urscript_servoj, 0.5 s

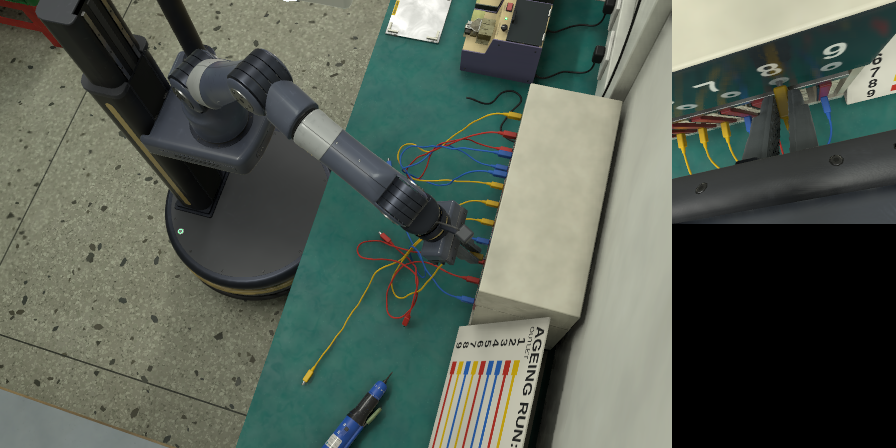R joints 25 52 43 19 52 -32, 742 -251 985, 61 0 -80, 0 -100 0, 11. Torso joints 418. Base. Camera 754 -693 2248, -21 32 -92, 95 30 -11
servoj([0.4300, 0.9080, 0.7454, 0.3264, 0.9085, -0.5562])
rq_move(230)
set_torso([0.418])
set_base([0.000, 0.000, 0.0000])

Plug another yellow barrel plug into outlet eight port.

servoj([0.4209, 0.9505, 0.6695, 0.3154, 0.9335, -0.5350])
rq_move(255)
set_base([0.000, 0.000, -0.0001])
